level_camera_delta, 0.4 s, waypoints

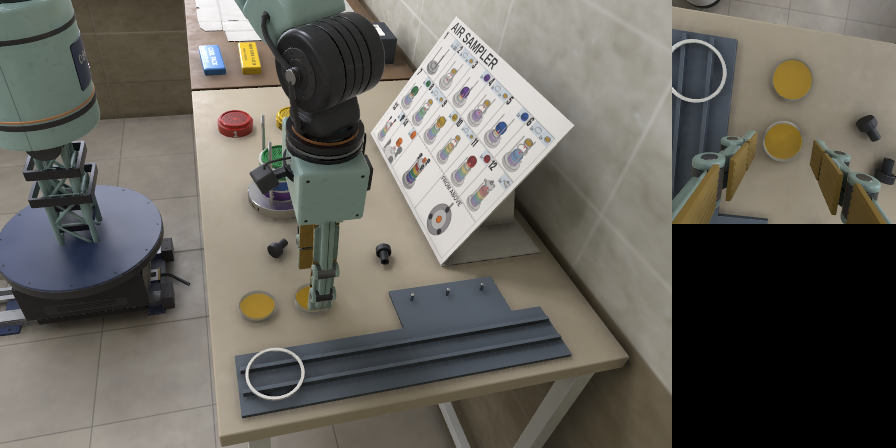R 6 570 526, -1 100 4, -24 -4 97, 68. Base. Camera 632, 4 66 75, 100 -7 0

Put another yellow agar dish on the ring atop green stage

R500533501496500499500 B500500500
